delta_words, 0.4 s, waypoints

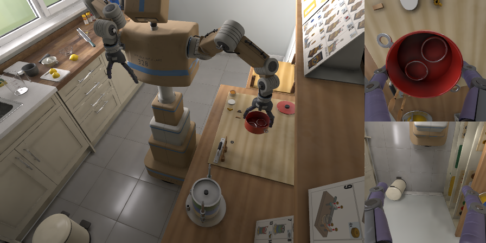R -324 565 807, 0 100 0, 94 0 -34, 126, tips 0 -74 146, 0 74 147. L 329 794 702, 1 100 0, 86 -1 -51, 113, tips 0 64 147, 0 -65 148. Base. Camera 957, -5 74 67, 100 7 0

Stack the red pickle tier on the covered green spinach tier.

R right 0 tipaway 0 L left 97 up 114 near 39 cw 28 tipleft 1 close 15t500474502i500542501 B500500500
